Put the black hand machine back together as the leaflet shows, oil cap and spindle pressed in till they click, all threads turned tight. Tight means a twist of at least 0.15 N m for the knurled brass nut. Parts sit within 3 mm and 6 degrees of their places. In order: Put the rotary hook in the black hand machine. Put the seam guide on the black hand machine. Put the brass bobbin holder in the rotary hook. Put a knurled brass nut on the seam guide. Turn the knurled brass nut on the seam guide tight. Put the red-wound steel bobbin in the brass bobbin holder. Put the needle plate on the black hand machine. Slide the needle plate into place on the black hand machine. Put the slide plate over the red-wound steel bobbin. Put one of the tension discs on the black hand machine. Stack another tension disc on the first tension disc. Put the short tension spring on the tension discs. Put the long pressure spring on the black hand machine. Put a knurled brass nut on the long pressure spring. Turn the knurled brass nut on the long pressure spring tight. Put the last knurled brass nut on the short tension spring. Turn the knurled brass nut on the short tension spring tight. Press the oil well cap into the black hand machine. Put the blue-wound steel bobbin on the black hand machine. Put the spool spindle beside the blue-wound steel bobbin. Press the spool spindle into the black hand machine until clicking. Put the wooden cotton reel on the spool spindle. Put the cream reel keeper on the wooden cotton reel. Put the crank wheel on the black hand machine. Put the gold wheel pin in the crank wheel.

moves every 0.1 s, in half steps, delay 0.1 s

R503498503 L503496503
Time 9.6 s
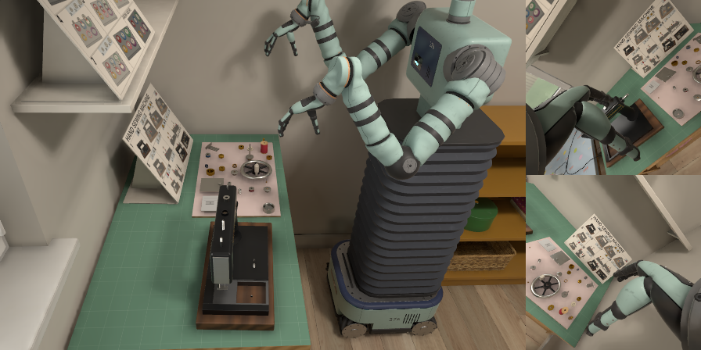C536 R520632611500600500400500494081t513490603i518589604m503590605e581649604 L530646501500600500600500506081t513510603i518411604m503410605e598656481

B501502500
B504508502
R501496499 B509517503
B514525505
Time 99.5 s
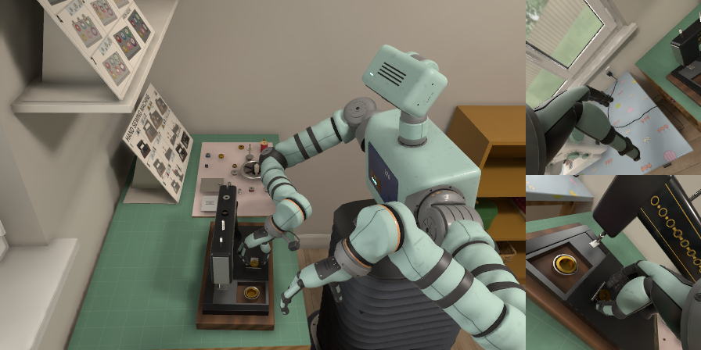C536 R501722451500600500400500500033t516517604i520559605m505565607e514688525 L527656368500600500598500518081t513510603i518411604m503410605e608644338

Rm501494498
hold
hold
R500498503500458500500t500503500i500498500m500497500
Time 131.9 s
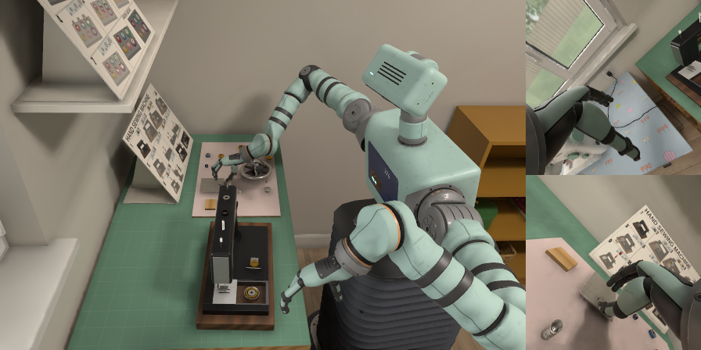C536 R470729555466594498406466496029t512518605i520560606m506560605e547649599 L527656368500600500598500518081t513510603i518411604m503410605e608644338

hold
hold
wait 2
R503496497
hold
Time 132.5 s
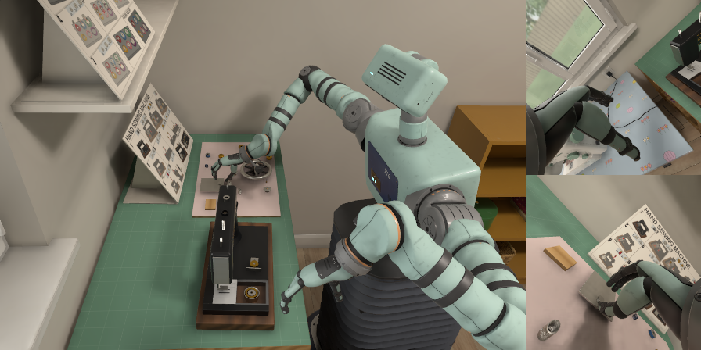C536 R469729555466594499406466496029t512518605i520560606m506560605e547649598 L527656368500600500598500518081t513510603i518411604m503410605e608644338

hold
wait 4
R500510503
R500522503
R500524503
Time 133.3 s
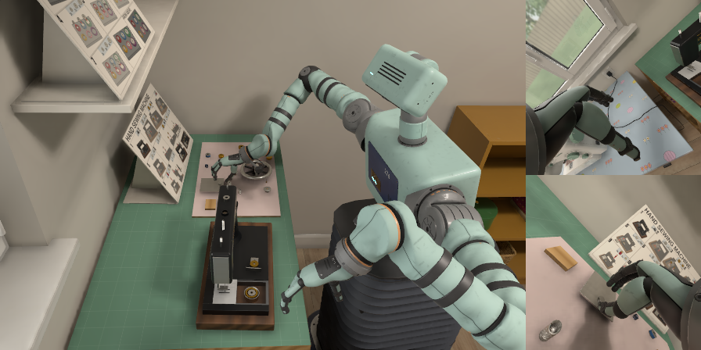C536 R469730555466594499406466496029t512518604i520560606m506560605e547650598 L527656368500600500598500518081t513510603i518411604m503410605e608644338

R501520501
R501512501
R501508501
hold
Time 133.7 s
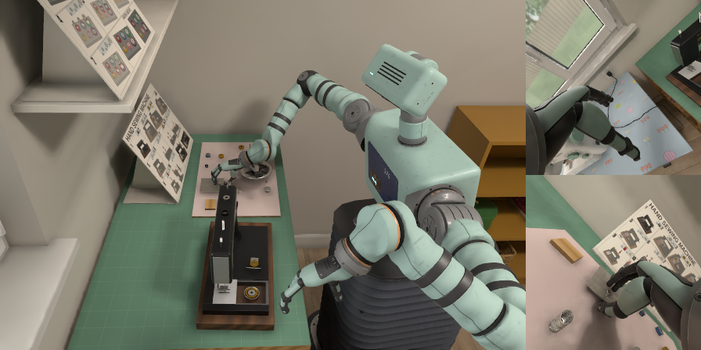C536 R469735556466594498406466496029t512518604i520560606m506560605e546654598 L527656368500600500598500518081t513510603i518411604m503410605e608644338

hold
R500502500
hold
Rt501502500i500496500m500497500
Rt501504500i500494500m500495500
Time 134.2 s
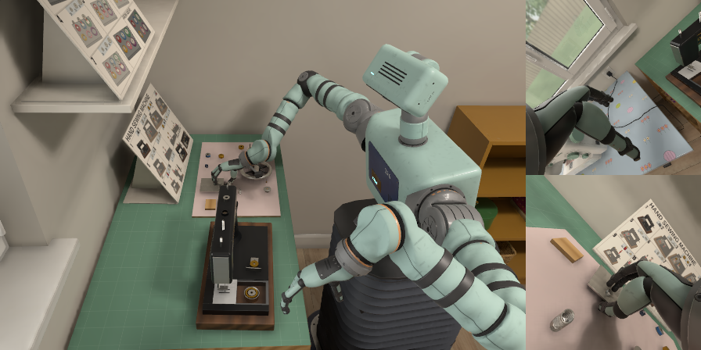C536 R469735555466594499406466496028t512519604i520560606m506560605e546654598 L527656368500600500598500518081t513510603i518411604m503410605e608644338

R500504500i500494500m500495500
Rt500504501i500494500m500495500
Rt500503501m500495500
Rt500498501i500498500m500498500
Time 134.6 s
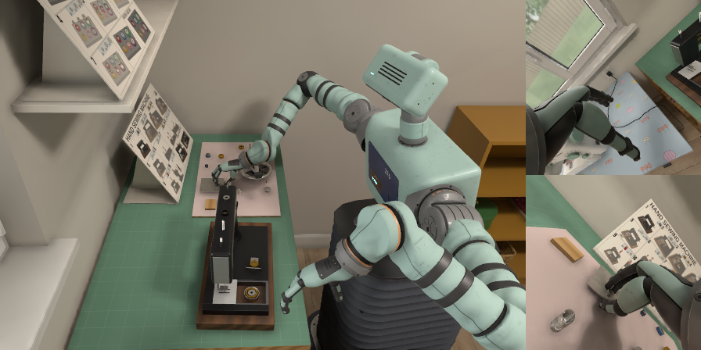C536 R469735555466594499406466496018t513523605i520553606m506555606e546654598 L527656368500600500598500518081t513510603i518411604m503410605e608644338

Rt500504499i500497499m500497499
Rt501510497i499495498m499495497
Rt501512496i499494498m499493497
Rt501512496i499494498
Rt501512496i499493498
R501504501t501513496i499491498m500492498
Rm500492497
hold
R501504501
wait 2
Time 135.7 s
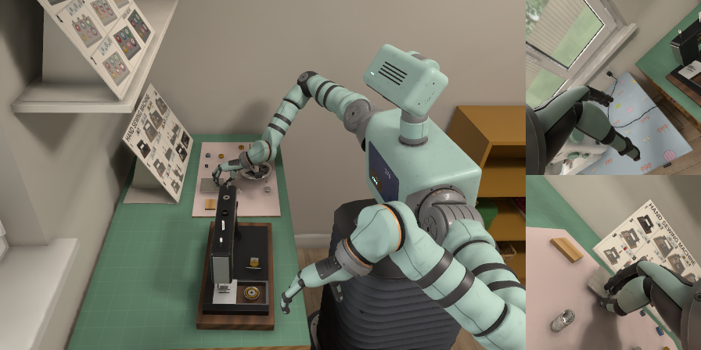C536 R469735555465594498406465496014t513525604i520551606m505553605e546654598 L527656368500600500598500518081t513510603i518411604m503410605e608644338

R503492500
R504480496
R512466481t501512497i499495498m500494498
R523462465500502500500
R538466442
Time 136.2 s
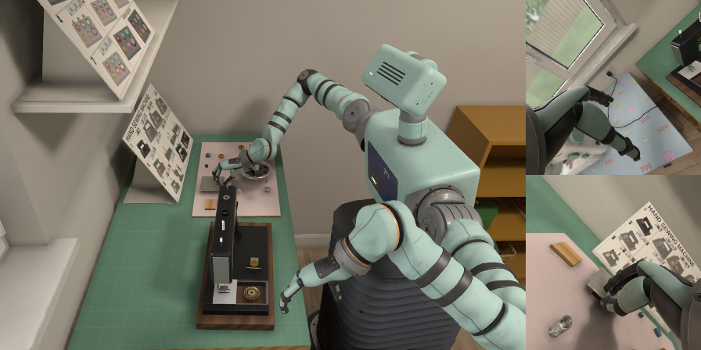C536 R470732554466594498406466496013t513525604i520549605m505553605e547652598 L527656368500600500598500518081t513510603i518411604m503410605e608644338

R551474425500504500500t501510497e482510490
R559482419500506500500t500509497i499496498e475522486
R563488420500506500500t500508497
R566490420500506500500t500508498i499497499
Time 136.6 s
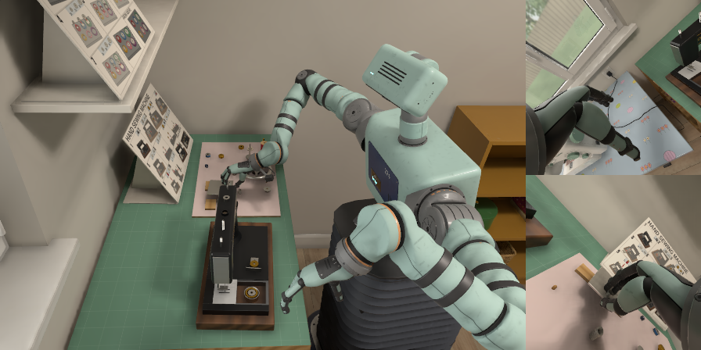C536 R480726539466594500406466499013t513526604i520550605m505554606e544653597 L527656368500600500598500518081t513510603i518411604m503410605e608644338

R566488420500506500500t500510497i499496499
R564488418500506500500t501513496m500492496
R563488417500508500500i498495498e466594445
R563486417501506501500t501513496i498494498m500491496e470606431
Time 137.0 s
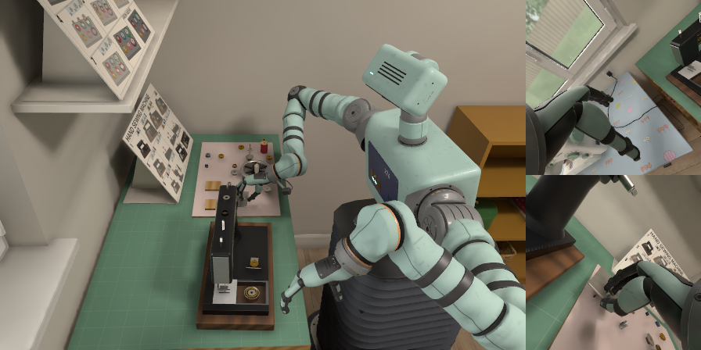C536 R494724521467594501406467504013t513525604i520550605m505553606e538668591 L527656368500600500598500518081t513510603i518411604m503410605e608644338

R561486416500504503500m500492497e487618419
R557486414e516636407
R554484412e551652391
R551486412501502501500e575644376
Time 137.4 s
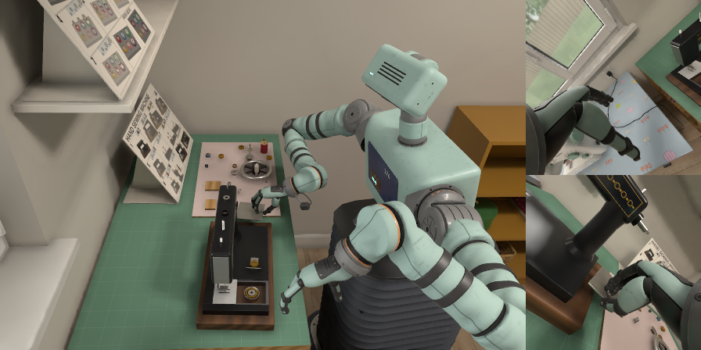C536 R507722502466594502406466507013t513526604i520549605m505553606e536694574 L527656368500600500598500518081t513510603i518411604m503410605e608644338

R547486411e577612371
R541486405499498501500e563574372
R535486403499496501500
R525488402499494501500
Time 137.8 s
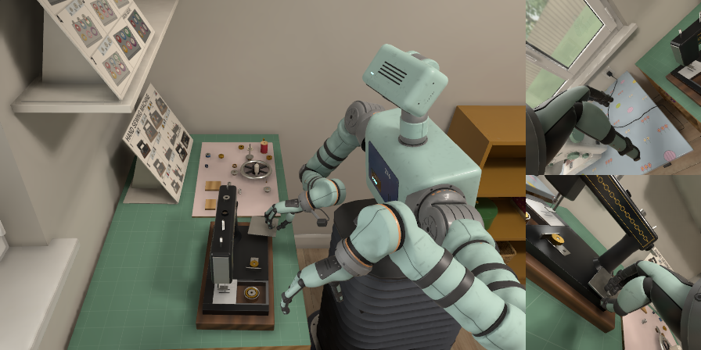C536 R517719481466594503406466507013t513526604i520549605m505553606e552720545 L527656368500600500598500518081t513510603i518411604m503410605e608644338

R518488401499492501500
R508490400499494501500e485488409
R500494401499494501500e472478417
R489498404499494501500e466470427
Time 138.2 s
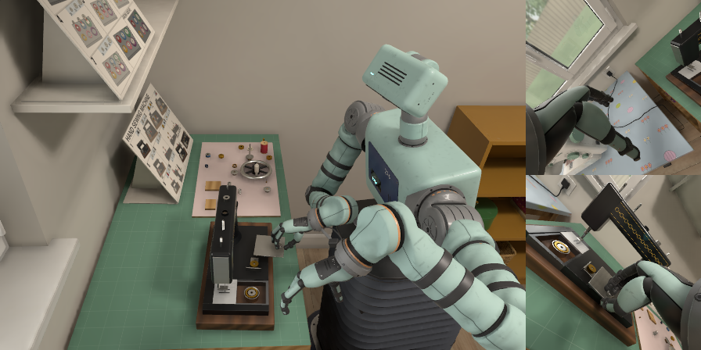C536 R520718459466594502406466504013t513526604i520549605m505553606e554721522 L527656368500600500598500518081t513510603i518411604m503410605e608644338

R480500411497494500500e454460438
R475504422e440452450
R473508436497496500500e437448460
R476510452t500512496i499495498m500491496e442450472
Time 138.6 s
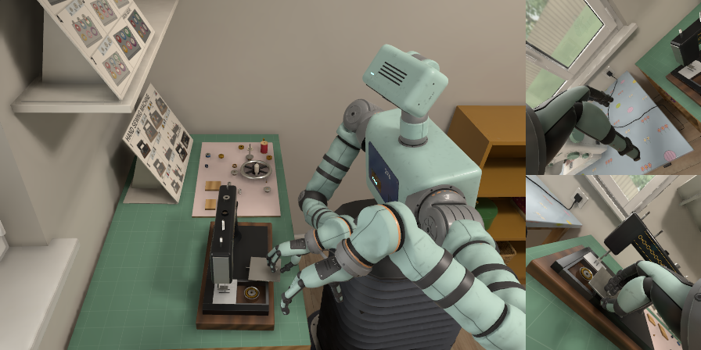C536 R516718439466594501406466501013t513526604i520549605m505553606e545713507 L527656368500600500598500518081t513510603i518411604m503410605e608644338

R478512467e452454482
R485512481e463466491
R491508492e473476495
R496502499t500514496
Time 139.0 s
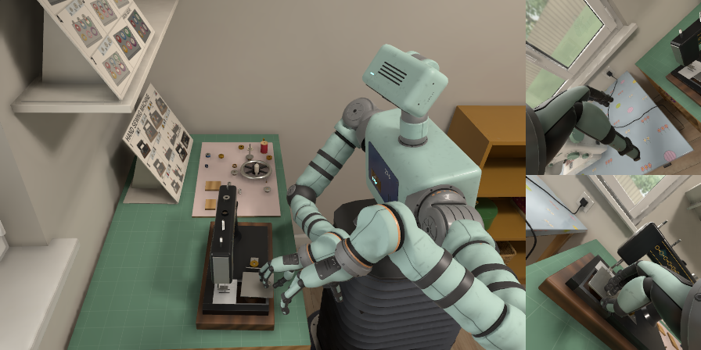C536 R512722430466594500406466500013t513525604i520549605m505553605e536705502 L527656368500600500598500518081t513510603i518411604m503410605e608644338

hold
hold
hold
hold
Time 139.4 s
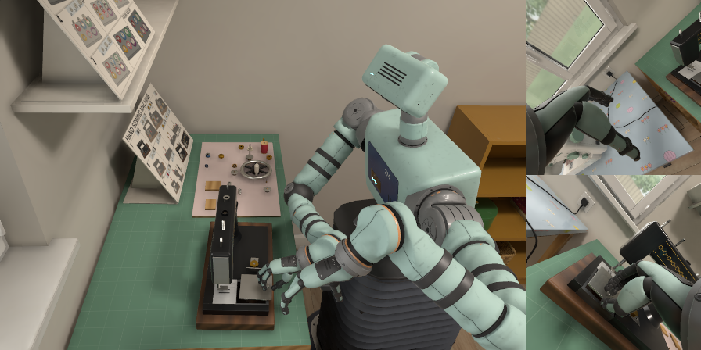C536 R511723430466594500406466500013t512526604i520549605m505553606e534703502 L527656368500600500598500518081t513510603i518411604m503410605e608644338

Rt501513496i499495499
R502498504
hold
R502496504t500512497
Rt500511497i499496498m500492496
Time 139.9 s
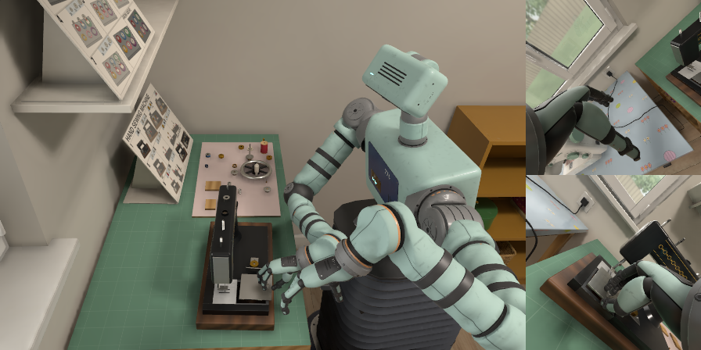C536 R511723430466594500406466500013t512526604i520549605m505553606e534704503 L527656368500600500598500518081t513510603i518411604m503410605e608644338

Rt500510498m500492497
Rt500509498i500497499m500493497
hold
hold
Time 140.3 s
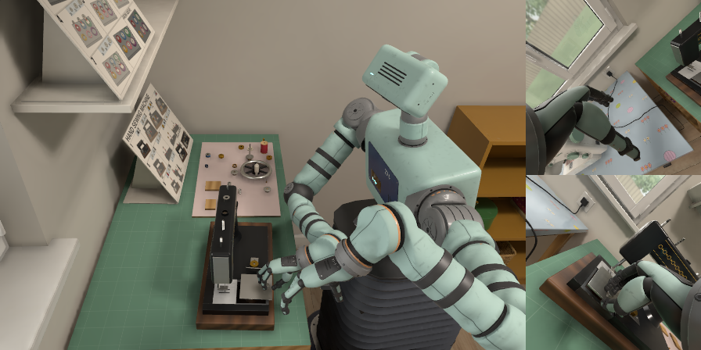C536 R511723430466594500406466500014t512525604i520549605m505553605e534704503 L527656368500600500598500518081t513510603i518411604m503410605e608644338

Ri499498499
Rt501508497m500494497
Rt501508498
hold
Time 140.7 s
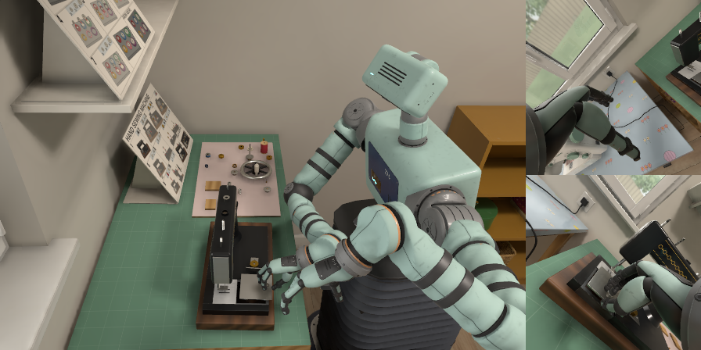C536 R511723430466594500406466500014t512525604i520549605m505553605e534704503 L527656368500600500598500518081t513510603i518411604m503410605e608644338

R501498501501500501500t501512497i499496499m500492497
R497504500504498501500t501514496
R494508500506498500500
R494510500504498501500t501512496
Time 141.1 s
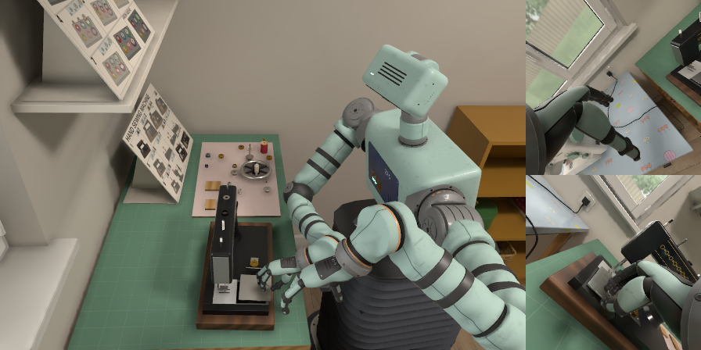C536 R510724430466594502406466498013t513526604i520550605m505553605e534703503 L527656368500600500598500518081t513510603i518411604m503410605e608644338

R497508500t500511497
R500504500497500500500t500510497
R500502500493500499500m500492497
R501502501490500499500t500509498i499496499
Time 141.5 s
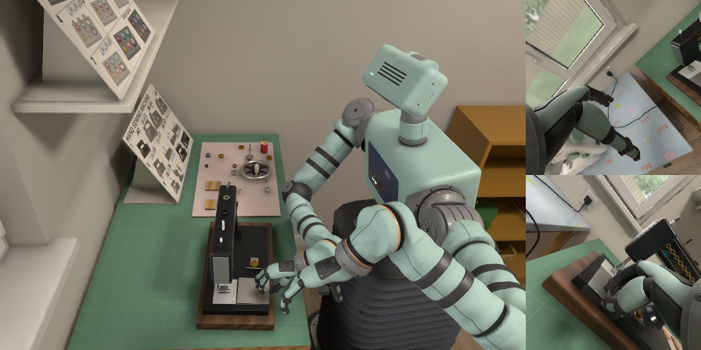C536 R510726430466594501406466498013t512526604i520550605m505554606e533702503 L527656368500600500598500518081t513510603i518411604m503410605e608644338

R502500504490500499500
R502500504492500501500i499497499
R500498503494500500500t501509498m500493497
R497498503t501508498i500498499m500494497
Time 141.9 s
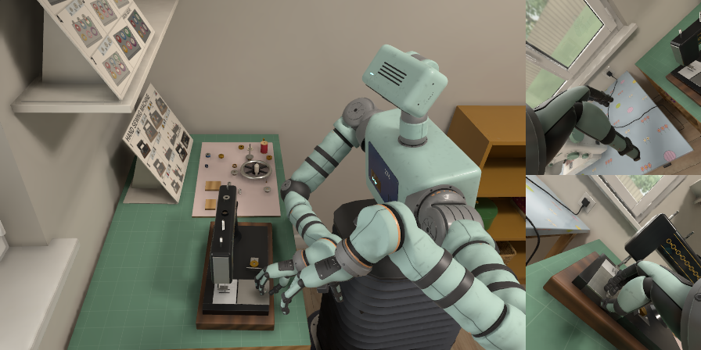C536 R509727430466594495406466500014t512525605i520549605m506553606e532702505 L527656368500600500598500518081t513510603i518411604m503410605e608644338

R496498502t501507498
R497498503i500499500
hold
Rt501510497i499498499
Rt501511497
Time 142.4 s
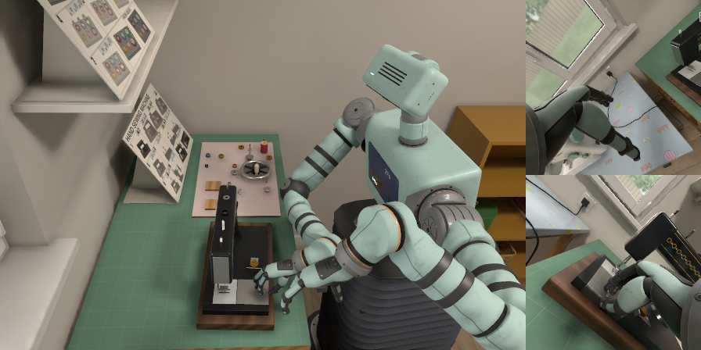C536 R509727430466594495406466500014t513524604i520549605m505553605e531702505 L527656368500600500598500518081t513510603i518411604m503410605e608644338

Rt501508498i499498499m499496498
Rt500503499i500499500m500498499
Rt500499500i500501500m500501500
Rt500498500i500502500
R501496501t500498500i500503500m500502500
R503484503t500498500i500503500m500503500e496492496
R506468502t500495500i500507500m500506500
R508458509501496499500t500493500i500511500m500507500
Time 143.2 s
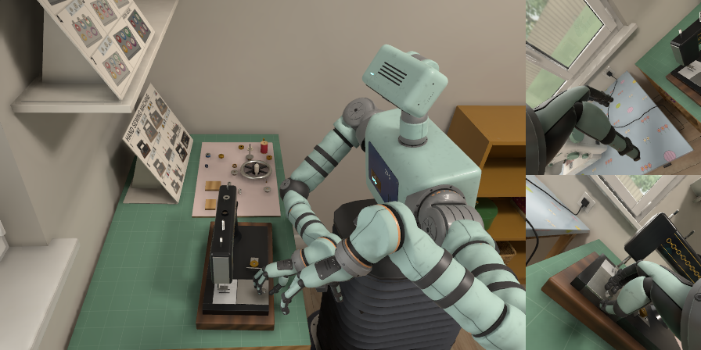C536 R509726430466594495406466500020t512521604i520552605m506555605e531702505 L527656368500600500598500518081t513510603i518411604m503410605e608644338

R506454521501490496500t500495500i500509500
R503446542504486493500
R501442565505484491500e485506551
R496446582505482491500e481506566
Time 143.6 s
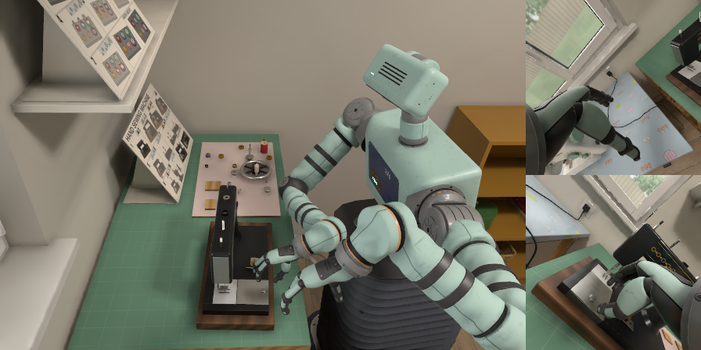C536 R510716434470595494405469493034t512516604i520562605m506562605e530703509 L527656368500600500598500518081t513510603i518411604m503410605e608644338

R493454593506482490500e486506576
R490464598506482490500e490504584
R488472601506484490500e487494596
R486482603506484490500e487482606
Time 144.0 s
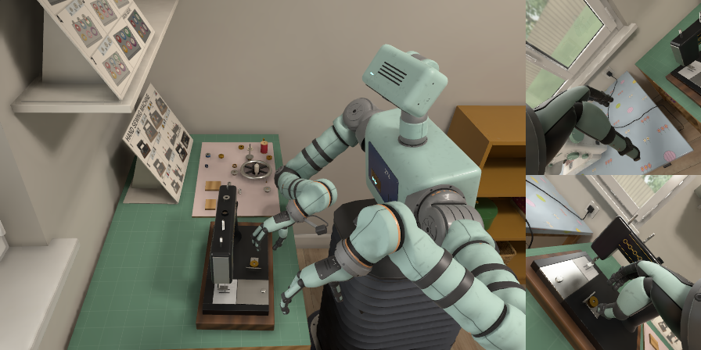C536 R509707453478597493405477479034t512516604i520563605m506562605e527704526 L527656368500600500598500518081t513510603i518411604m503410605e608644338

R485488604506486490500e492470618
R484496606506486490500e503466626
R482502605505486491500e521464631
R481508603505486491500
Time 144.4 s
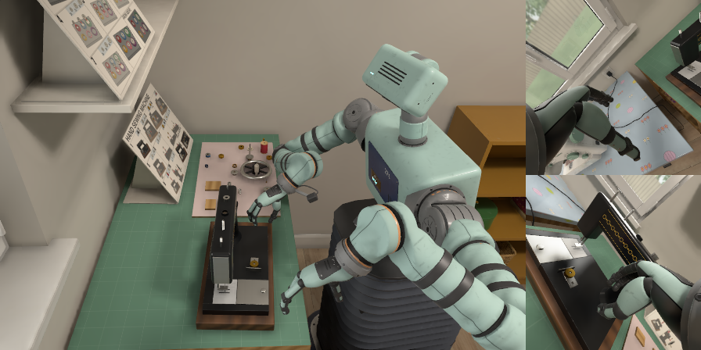C536 R506704476486599495407485467034t512516604i520563605m506562605e526698552 L527656368500600500598500518081t513510603i518411604m503410605e608644338

R479510602504488493500
R478514601504488493500
R478518601504488493500
R478522598502488494500e580462584
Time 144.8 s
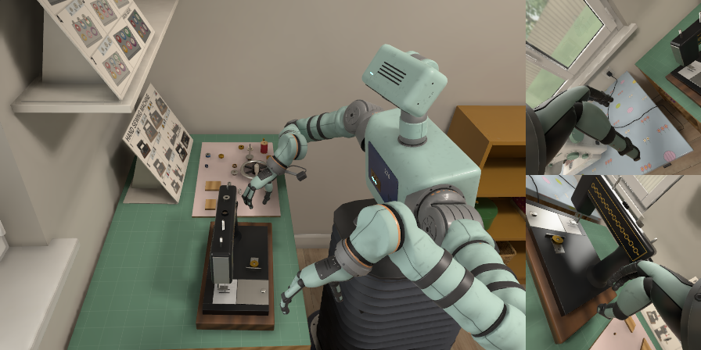C536 R502707498492600497410492457034t512516604i520563605m506562605e538690579 L527656368500600500598500518081t513510603i518411604m503410605e608645338

R476526596504488496500e579466567
R475530595503490497500
R473532594503490497500
R471534590503490497500
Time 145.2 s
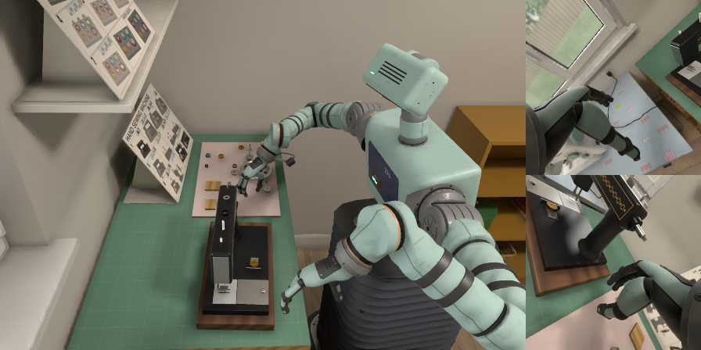C536 R496713519497600498414496449034t512516604i520563605m506562605e555681595 L527656368500600500598500518081t513510603i518411604m503410605e608644338

R472534582503492497500e537486519
R476532572501496499500
R478530561501496499500
R482526548
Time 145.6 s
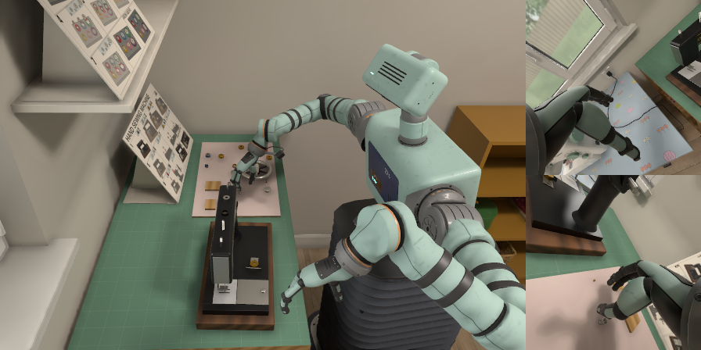C536 R490721537499600499417499444034t512516604i520563605m506562605e564677600 L527656368500600500598500518081t513510603i518411604m503410605e608644338

R488522535503498500500
R493516520
R498512511
R500506506
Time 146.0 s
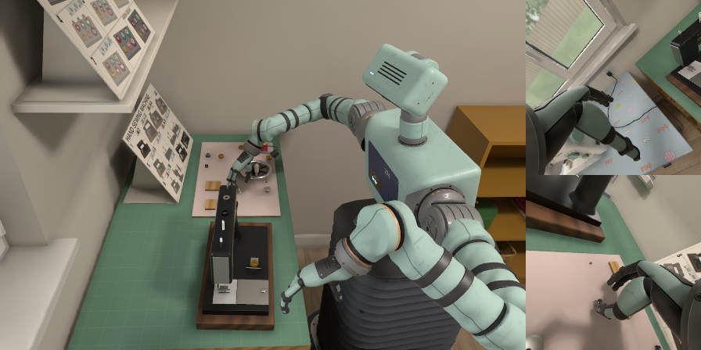C536 R487726545500600500418500442034t512516604i520563605m506562605e566677601 L527656368500600500598500518081t513510603i518411604m503410605e608644338

hold
hold
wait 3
R501496499
hold
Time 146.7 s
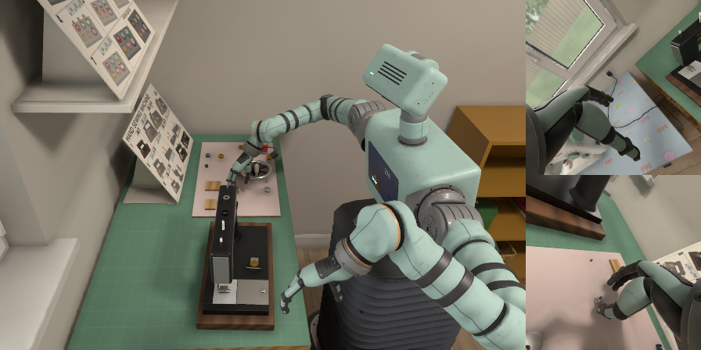C536 R487728546500600500418500443034t512516604i520563605m506562605e566678601 L527656368500600500598500518081t513510603i518411604m503410605e608644338

hold
hold
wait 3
R500510503t500506500i500495500m500495500
R499522504t500512500i500489500m500489500
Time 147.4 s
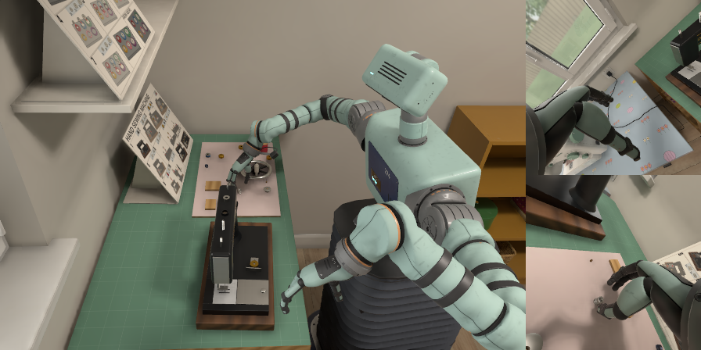C536 R487728546500600500418500443034t512516604i520563605m506562605e566678601 L527656368500600500598500518081t513510603i518411604m503410605e608644338

R500524503t500512500i500488500m500488500
R501520501m500492500
R501514501t501504499i499498499m500498499
R501508501t501500500i500498500m500498500
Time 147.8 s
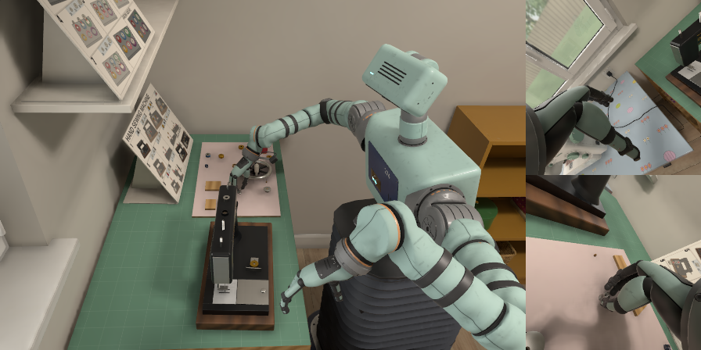C536 R486733547500600500418500443011t512527604i520551605m506550605e566681599 L527656368500600500598500518081t513510603i518411604m503410605e608644338

Rt500499500i499500500m500499500
Rt500503499i500498500m500497499
Rt500501500m500498500
Ri501500500m500499500
